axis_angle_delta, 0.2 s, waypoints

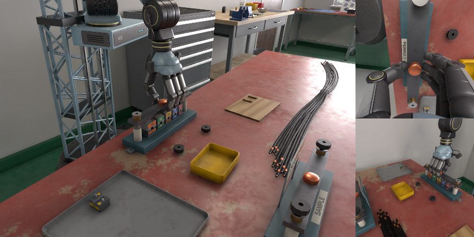R 501 -351 104, 3 -1 -100, 97 -25 3, 32, tips 0 -28 175, 30 27 178, 0 27 178, -30 27 178. Camera 812 -1107 477, -29 84 -47, 94 34 3

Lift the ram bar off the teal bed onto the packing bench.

position: 0.0 0.0 1.4; rotation: -0.41 -0.45 0.80 0.8; gripper: 1.7; thumb: 0.0 3.0 -1.3; index: 0.0 -1.7 -0.5; middle: 0.0 -1.8 -0.5; ring: 0.0 -1.6 -0.5
